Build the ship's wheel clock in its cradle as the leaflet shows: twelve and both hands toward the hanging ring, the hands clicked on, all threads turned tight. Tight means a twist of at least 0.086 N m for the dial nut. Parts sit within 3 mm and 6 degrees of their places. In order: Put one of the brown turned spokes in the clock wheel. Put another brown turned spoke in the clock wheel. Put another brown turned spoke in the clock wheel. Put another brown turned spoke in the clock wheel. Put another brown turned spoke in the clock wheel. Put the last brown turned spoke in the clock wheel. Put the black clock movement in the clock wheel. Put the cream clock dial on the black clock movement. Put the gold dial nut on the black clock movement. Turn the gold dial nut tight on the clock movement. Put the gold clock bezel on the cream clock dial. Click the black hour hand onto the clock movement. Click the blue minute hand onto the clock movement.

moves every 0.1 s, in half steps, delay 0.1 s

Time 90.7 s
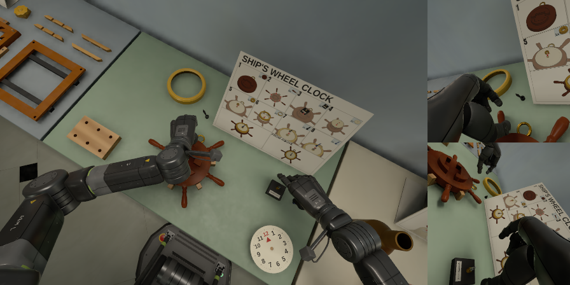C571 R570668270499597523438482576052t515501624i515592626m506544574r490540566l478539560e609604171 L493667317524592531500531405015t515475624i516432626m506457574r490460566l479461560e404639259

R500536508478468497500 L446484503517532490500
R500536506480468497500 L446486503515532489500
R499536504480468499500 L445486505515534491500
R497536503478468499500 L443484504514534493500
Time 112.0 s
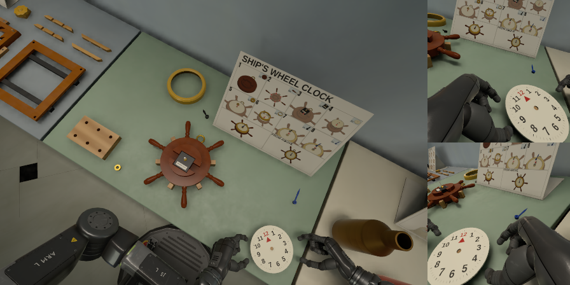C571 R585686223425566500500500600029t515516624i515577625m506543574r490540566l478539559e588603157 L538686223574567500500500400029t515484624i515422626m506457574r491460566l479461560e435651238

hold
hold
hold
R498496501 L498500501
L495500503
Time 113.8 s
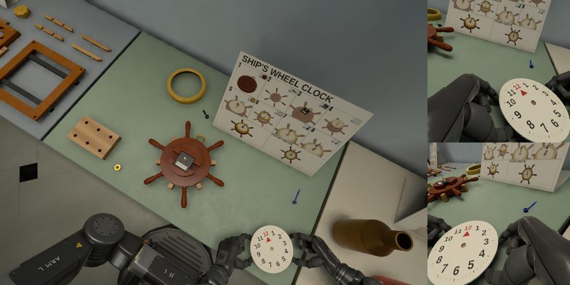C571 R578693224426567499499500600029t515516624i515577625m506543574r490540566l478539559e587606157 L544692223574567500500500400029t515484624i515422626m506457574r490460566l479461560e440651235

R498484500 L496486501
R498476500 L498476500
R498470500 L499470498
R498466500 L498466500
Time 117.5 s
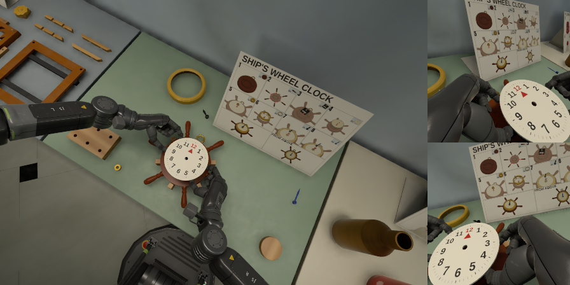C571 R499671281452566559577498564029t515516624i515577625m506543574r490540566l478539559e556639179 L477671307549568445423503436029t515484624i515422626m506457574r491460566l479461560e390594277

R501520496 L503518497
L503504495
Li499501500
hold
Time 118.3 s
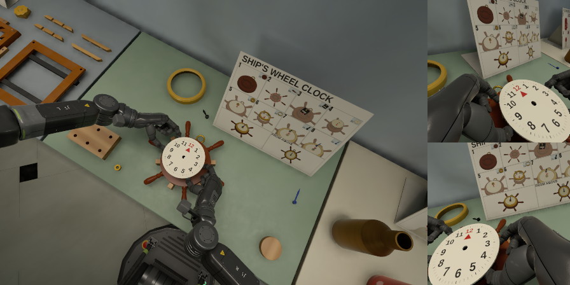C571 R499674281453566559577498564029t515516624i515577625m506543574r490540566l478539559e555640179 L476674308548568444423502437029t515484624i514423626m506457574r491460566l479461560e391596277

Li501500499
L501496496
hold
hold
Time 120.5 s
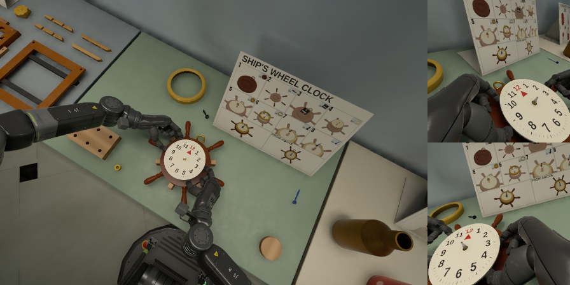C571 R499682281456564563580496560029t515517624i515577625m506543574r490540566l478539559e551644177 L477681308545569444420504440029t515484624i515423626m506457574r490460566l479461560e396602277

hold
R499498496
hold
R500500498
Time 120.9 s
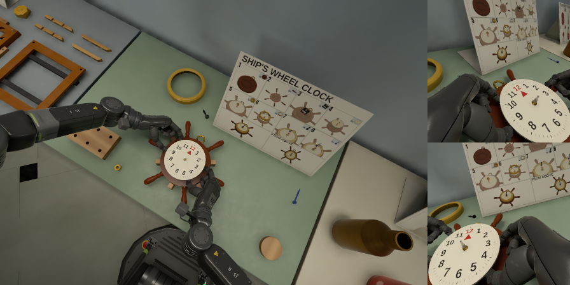C571 R499682281456564563580496560029t515517624i515577625m506543574r490540566l478539559e551644177 L477681308545569444420504440029t515484624i515423626m506457574r491460566l479461560e396602277

R500504498 L500504498
R501508496 L500508498
R506506491 L497506503
R512504486 L492500508
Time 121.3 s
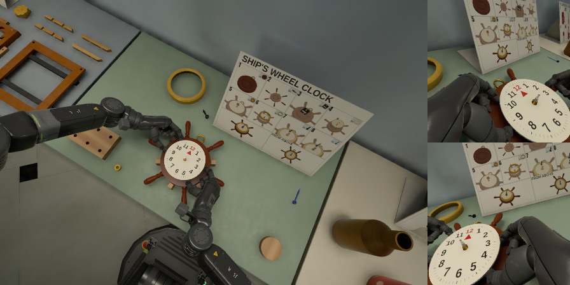C571 R499683281456564563580496560028t517517624i515577625m506543574r490540566l478539559e551645176 L477682309545569444420504440029t516484624i515423626m506457574r490460566l479461560e397603277

R513502483t498499501 L489500512
R513502483t497499501 L489500512t498500500
Rt496498500 L492498506
Rt495498500 Lt497500500
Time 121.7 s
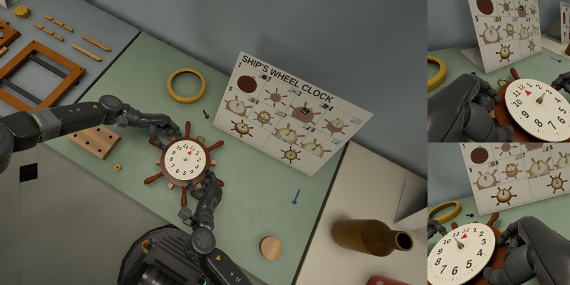C571 R501683278456564563580496560029t519517625i515577625m506543574r490540566l478539559e553645174 L475683311546569444420504440029t517484624i515423626m506457574r490460566l479461560e397604277

R503502497t494499500 Lt497500500
Rt493499500 Lt497500500
Rt492499500 L500496498t496500500
L497480503
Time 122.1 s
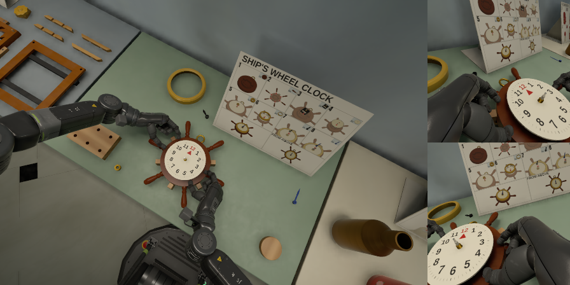C571 R501683278456564563580496560029t518516625i515577625m506543574r490540566l478539559e553645174 L475682311545569444420504440029t514483624i515423626m506457574r491460566l479461560e397604277

Rt491499499 L493462511
Rt491499499 L491450512t501500500
Rt491499499 L491452510t502500500
Rt491499499 L495468505
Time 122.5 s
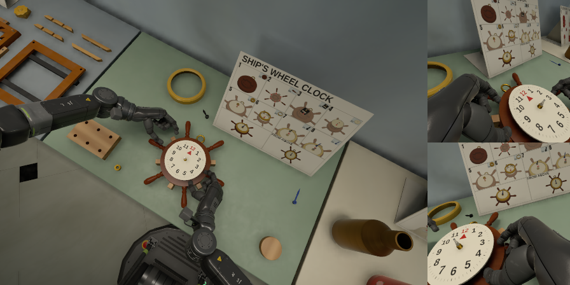C571 R501683278456564563580496560029t517516624i515577625m506543574r490540566l478539559e553645174 L473673314546569444420504440029t514483624i515423626m506457574r491460566l479461560e394598278

Rt491499499
Rt491499499
Rt491499499
Rt490499500 Li500499500
Lt501503501i500495501
R503504495 Lt500512501i499486501
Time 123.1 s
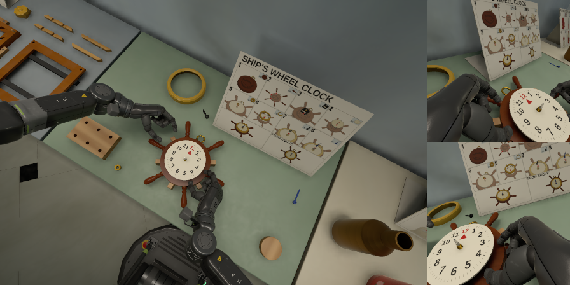C571 R501683278456564563580496560029t516516625i515577625m506543574r490540566l478539559e553645174 L473673314545569444420504440032t515485625i515419626m506457574r490460566l479461560e394597278

R503504495499500498500t490499499 Lt500521500i500478499
Rt490499499 Lt500524498i500478497
Li501486497
L500496498t500509498
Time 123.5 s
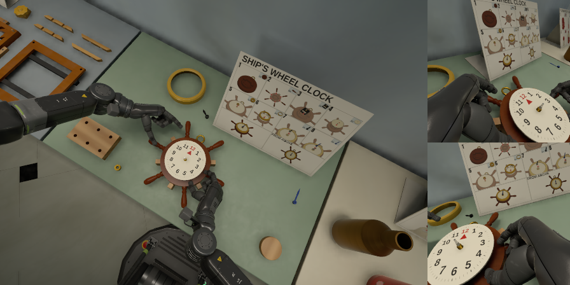C571 R501682278456564563580497560029t515517624i515577625m506543574r490540566l478539559e553644174 L473673314545569444420504440069t515511624i515395624m506457574r490460566l479461560e394597278

hold
hold
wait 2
R511480488t491498499 L467498482503512495500t500496501i499510502
R519456480499500496500e530478495 L436498466509524488500t500491501i499516501
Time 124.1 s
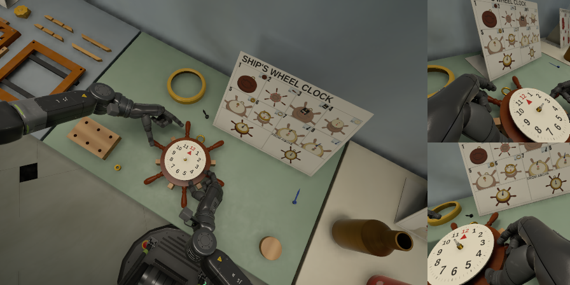C571 R502680277456564563580497560030t508516624i515577625m506543574r490540566l478539559e554644173 L468673312544569442417507445066t515510624i515401625m506457574r490460566l479461560e392598277

R524436485501492488500t498499500 L421500460514530487500t500488501i500516496
R526434496500484482500t506501501 L432500460515530489500t500488500i500512490
R530442503500480475500t508501501 L437506464518530494500t500489495i501511484
R532454506500476473500 L446506468521530497500t500488487i501511487
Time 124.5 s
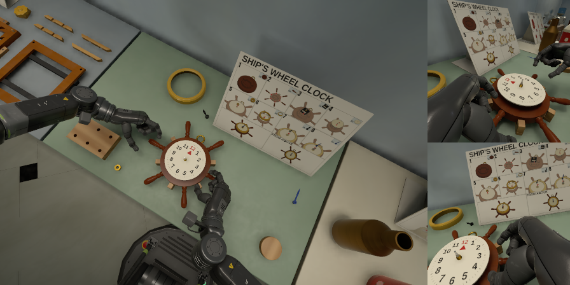C571 R507669276459569559573487567030t512516624i515577625m506543574r490540566l478539559e563636174 L455674305537573442409518463043t515496623i515418615m506457574r490460566l479461560e383598274

R532464504501474471500e543446509 L452508470523528499500t501489484i502510493
R531470499503476472500e540448506 L456508470522526501500t501491487i501503498
R530478495503476470500 L458510471524526502500t501492495i500501500
R529486491501476471500 L464510472526526502500t499498500i500503499m500500499r500500499l500500499e483480496
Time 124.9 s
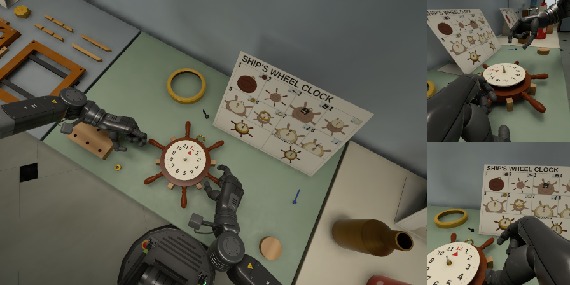C571 R514663276464577553555472578030t514516625i515577625m506543574r490540566l478539559e572625175 L444677300526582449404522485026t516483607i517426608m506457574r490460566l479461560e377596272

R530492489501476471500 L467512475526524504500t500498499i500502500m500499500l500501500e484478496
R528500486503478470500 L471512476525524506500i500501500e481484493
R529510482503478470500 L473514477527524507500t500496498i500502500m500500499l500500499
R530514479503478470500 L474512479528522505500t500498499i500500501m500500501r500500501l501500500
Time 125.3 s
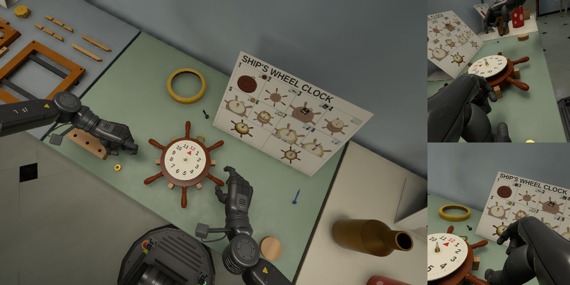C571 R520664274474583549534461586030t514516625i515577625m506543574r490540566l478539559e577618172 L437680295515592463402519507023t516480606i517429607m506456574r491460566l478461559e373592271

R531520477503478470500 L474514479528522505500i500502499m500500499r499500500
R529526474506478468500 L477514478529522507500t501499500i500499500m500500501l500500501
R532534471506480468500 L479516478529520507500
R529536468503482472500 L480516481529520507500e473498483
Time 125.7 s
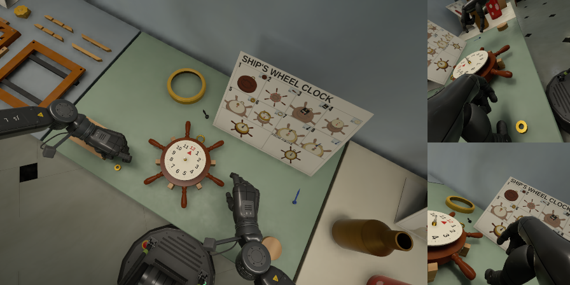C571 R527670269486587548510453588030t514516625i515577625m506543574r490540566l478539559e580616166 L432684292506598481404511526020t517478606i517429607m506456574r490460566l478461560e368589268

R517522480502488482500 L480518481529520509500
L482518481527518507500
L491524487517512504500e490508491
L495530495508504502500e500520498
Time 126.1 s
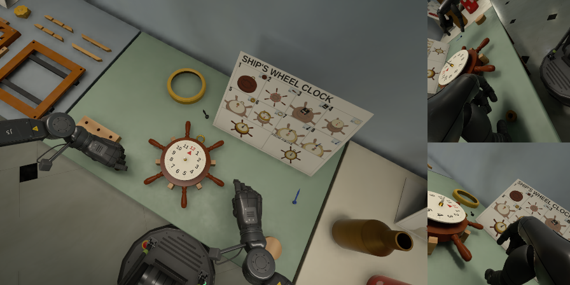C571 R529673266491587548501451587030t514516625i515577625m506543574r490540566l478539559e581616164 L428689290500600499408501538020t517478606i517428608m506456575r490460566l478461560e364590265

L499520498
hold
hold
hold
L503512497
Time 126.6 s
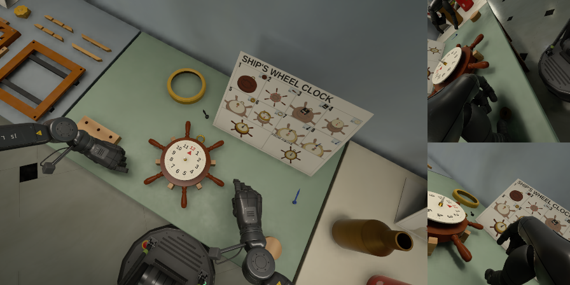C571 R529673267491587548502452587030t514516625i515577625m506543574r490540566l478539559e581616164 L428692290500600500408500539020t517478606i517428608m506456575r490460566l478461560e364592265

L503524497
L501524496
L500516498
L500512498
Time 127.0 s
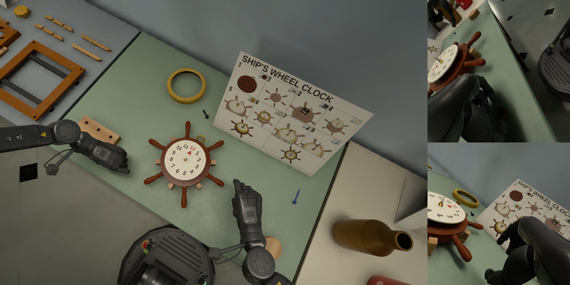C571 R529673267491587548502452587030t514516625i515577625m506543574r490540566l478539559e581616164 L428696289500600500408500538020t517478606i517428608m506456575r490460566l478461560e366594266

L501510496
hold
hold
Lt500497500i500502501
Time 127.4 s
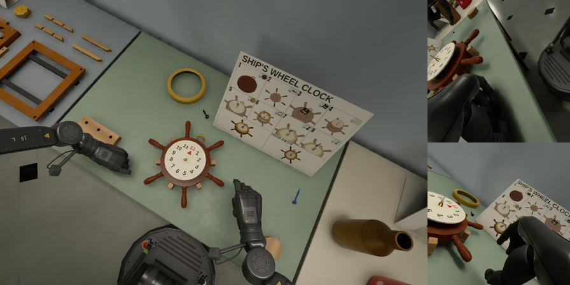C571 R529673267491587548502452587030t514516625i515577625m506543574r490540566l478539559e581616164 L428698289500600500408500538020t517478606i517429607m506456575r490460566l478461560e367595266

Lt500495500i500504501
L499502498
Li500505500
Lt500498500i500505500
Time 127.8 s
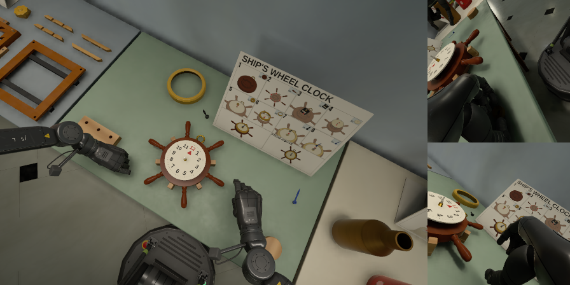C571 R529673266490587548502452587030t514516625i515577625m506543574r490540566l478539559e581616164 L428698289500600500408501538014t517473606i517433607m506456575r490460566l478461560e367595266

hold
Lt501498501i501504501
Lt501497501i501504501
Li500504501
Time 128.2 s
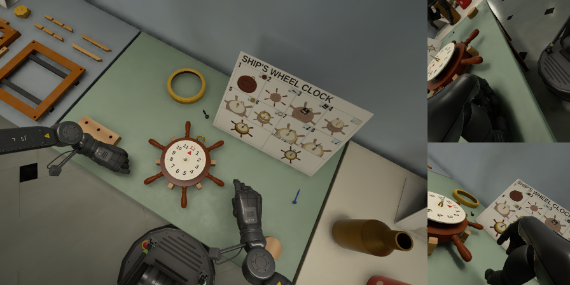C571 R529673266491587548502452587030t514516625i515577625m506543574r490540566l478539559e581616164 L428698289500600500408500538009t517471607i518437607m506456574r490460566l478461560e367595266

Lt500501500i499500500
Lt500499499i500502499m500500499l501500499
Lt500497498i500503498m500500497r500500497l501500497
L499500498
L499490498t500497499m500500497r500500497l501500497
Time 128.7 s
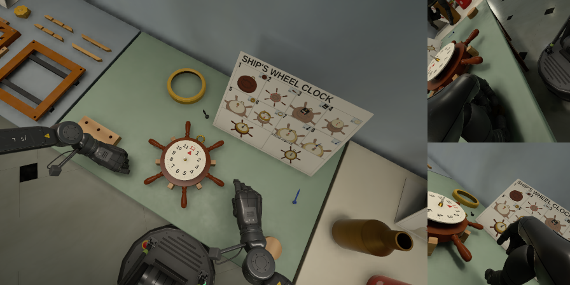C571 R529673267490587548502452587030t514516625i515577625m506543574r490540566l478539559e581616164 L428698289500600500408500539008t517470606i518438607m506456572r490460564l479461557e367595266

L502476499502500500500m500500497r500500497l501499497
L519462499502502500500
L540454498504504501500i501505499m500500497r500500497l500500498
L566446498504504501500m500500497r500499498l500499498
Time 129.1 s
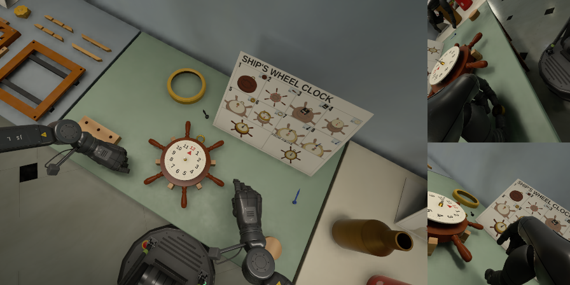C571 R529673267491587548502452587030t514516625i515577625m506543574r490540566l478539559e581616164 L434690289500600502408499540007t517469606i518438608m506456568r490460560l479460554e366592266

L586440501505506503500
L595440501505506503500m500500497r500499499
L598442502504506501500
L597450501502506500500m500499498r500499499l500499499
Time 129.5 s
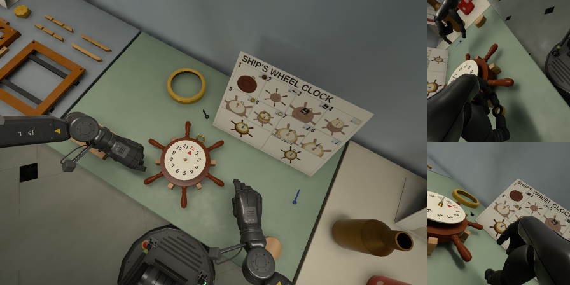C571 R530673267491587548502452587030t514516625i515577625m506543574r490540566l478539559e581616164 L451680290498600505410497543007t517469606i518438608m506456565r490459559l479459553e376586273

L600452504502508500500
L603460507500508500500
L605468508499506498500r500499499
L607480510495506497500
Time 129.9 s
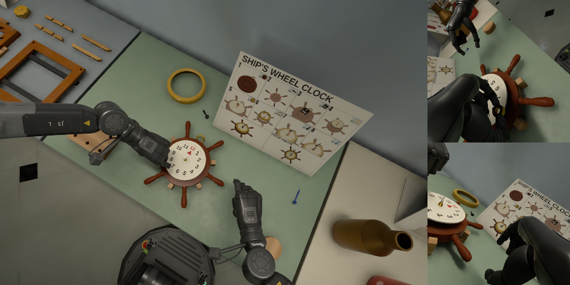C571 R530673267491587548502452588030t514516625i515577625m506543574r490540566l478539559e581616164 L476671292499600504413497549008t517469606i518438608m506455564r490458558l478458552e393584279

L600492512494506499500
L572510510494504499500
L538520503
L510518500
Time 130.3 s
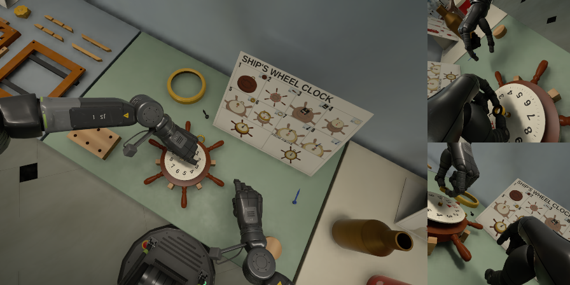C571 R530673267490587548502452587030t514516625i515577625m506543574r490540566l478539559e581616164 L489673294499600500414499551008t517469606i518438608m506455564r490458557l478458552e408589281

L500504498500500498500
hold
hold
hold
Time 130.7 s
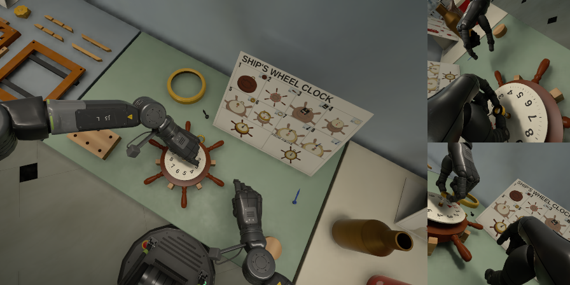C571 R530673266490587548502452587030t514516625i515577625m506543574r490540566l478539559e581616164 L489674294500600500414500551008t517469606i518438608m506455564r490458557l478458552e408589281

hold
L498498500
hold
L498498500
L498498500
hold
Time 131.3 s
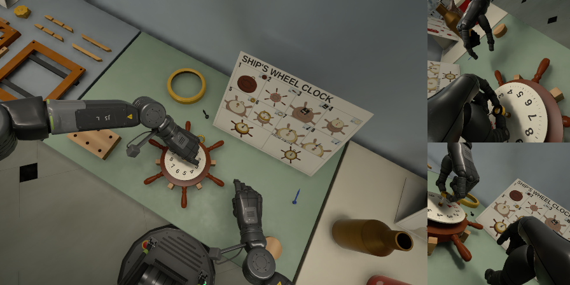C571 R530673267490587548502452587030t514516625i515577625m506543574r490540566l478539559e581616164 L489674294500600500414500551008t517469606i518438608m506455564r490458557l478458552e408590281

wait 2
L498500500
L498508500500500502500
L499516498
L499520496
L499518498
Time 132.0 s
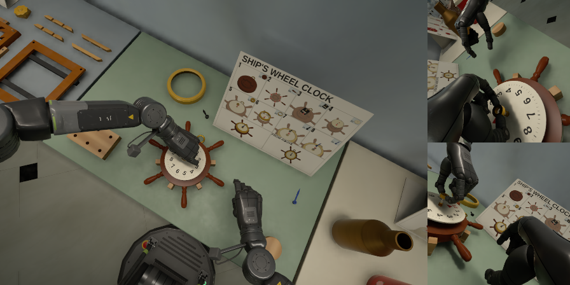C571 R530673267490587548502452587030t514516625i515577625m506543574r490540566l478539559e581616164 L489677294499600500414499551008t517469606i518438608m506455564r490458557l478458552e409591281

L498510500
hold
hold
hold
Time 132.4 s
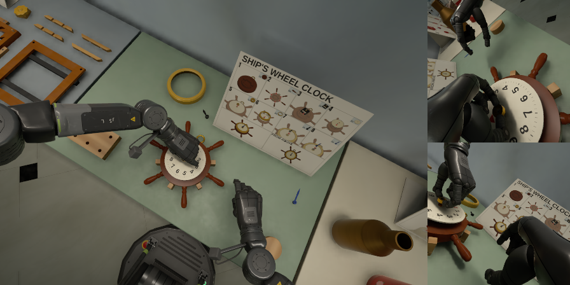C571 R530673267490587548502452587030t514516625i515577625m506543574r490540566l478539559e581616164 L489679294499600500414499551008t517469606i518438608m506455564r490458557l478458552e409593281

L501500496500500498500
hold
L500502498
L500506500
L499508498
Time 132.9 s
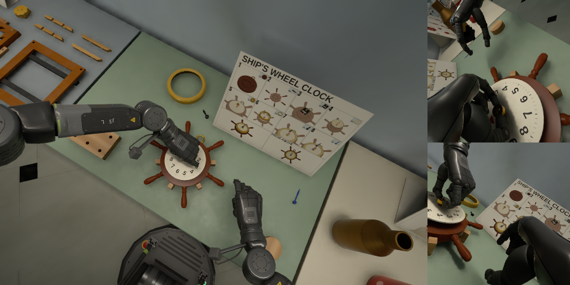C571 R530673266490587548502452587030t514516625i515577625m506543574r490540566l478539559e581616164 L489680294500600500414500551008t517469606i518438608m506455564r490458557l478458552e410593281

L499506498
hold
L500500498
hold
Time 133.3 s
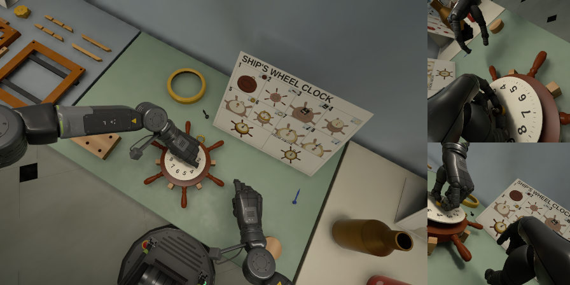C571 R530673266490587548502452587030t514516625i515577625m506543574r490540566l478539559e581616164 L489681294500600500414500551008t517469606i518438608m506455564r490458557l478458552e410594280

hold
L500500498500546500500i501506497
L500500498500592500500t500496498i501508496
L501500496500610500500t500495498m500500499r500499499l500500499
L501498496500612500500
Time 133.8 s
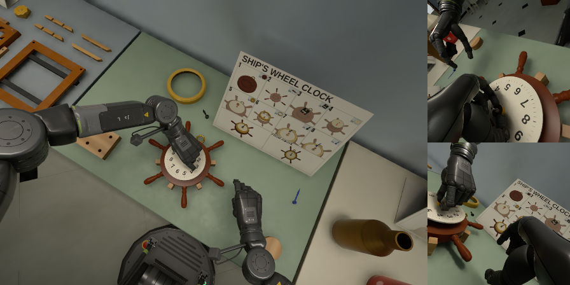C571 R530673267490587548502452587030t514516625i515577625m506543574r490540566l478539559e581616164 L489681294501600500451500587008t518469607i518438608m506455564r490458557l478458552e424599279

L499498496500614500500
L500498494502612500500
L498498493501612502500
L497498495501612502500
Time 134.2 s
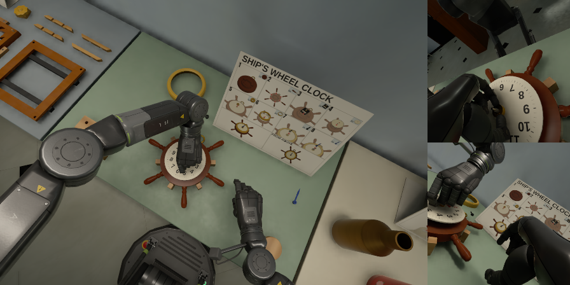C571 R530673266490587548502452587030t514516625i515577625m506543574r490540566l478539559e581616164 L489681294501600500540500592008t518470607i518438608m506455563r490457557l478458551e447603271

L497498495500612502500e558488467
L497498497500612500500
L497498497500614500500
L497498497502614500500e490464514
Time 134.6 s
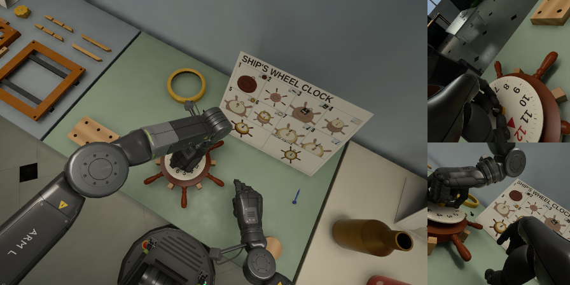C571 R530673266490587548502451587030t514516625i515577625m506543574r490540566l478539559e581616164 L489681293501600500590499543008t518470607i518438608m506455563r490457557l478458551e454598268

L497498497502612500500e474472520
L496498499500614500500e461482525
L496498499500612500500e454486526
L496498499502614500500e442492527
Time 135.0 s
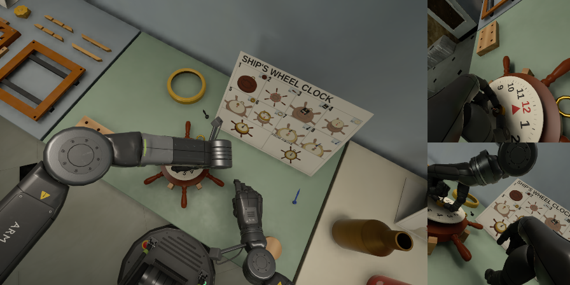C571 R530673266490587548502451587030t514516625i515577625m506543574r490540566l478539559e581616164 L488681293500600500589500454008t518470607i518438608m506455563r490457557l478458551e446593273

L498498501502612500500e438490526
L498498500500604500500t499496498i501506497
L499498498500566498500t500499499i501502499
L499498498t500501500i500499500
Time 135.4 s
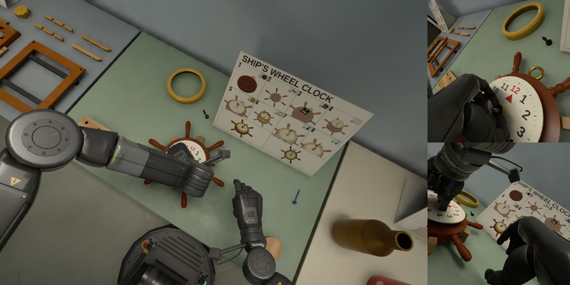C571 R530673266490587548502452587030t514516625i515577625m506543574r490540566l478539559e581616164 L488681294500600500548500412008t518469607i518438608m506455563r490457557l478458551e436589278

L499498498500500500500t500502500i500499500
Lt500503500i500498500
L499498498500496500500t500503500i500498500
L498498500500490500500t499504500i499495500m500500502r500501501l500501501
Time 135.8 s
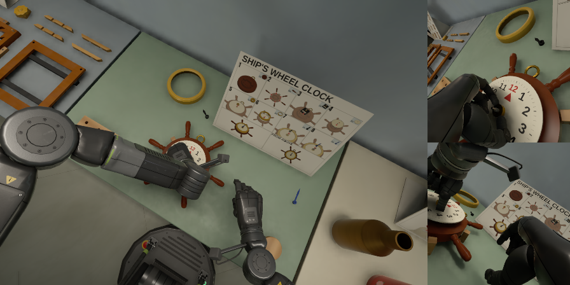C571 R530673266490587548502452587030t514516625i515577625m506543574r490540566l478539559e581616164 L488681293500600500549500413013t518473607i518435608m506455563r490457557l478458551e436589278

L498498500500452500500t499502500m500501506r500502504l500500503
L500498498500412500500m500502507l500501503
L501498496500394500500m500501507r500503504l501503504
L501498496500388500500m500500505r500501505l501502504
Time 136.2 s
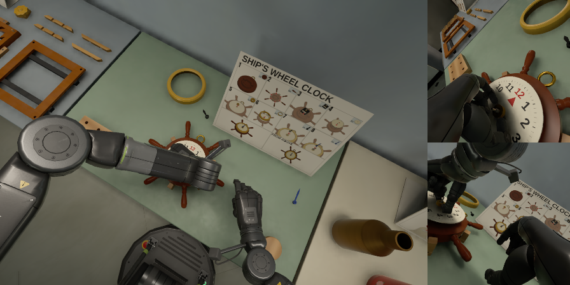C571 R530673266490587548502452587030t514516625i515577625m506543574r490540566l478539559e581616164 L488681293500600500591500459015t517475607i517431608m506457571r490460561l478461555e442595275

L500498498500388500500l501501504
L500498498500390500500m500499502r500499503
L498498500500390500500l500500502
L498500500500390500500r500500501
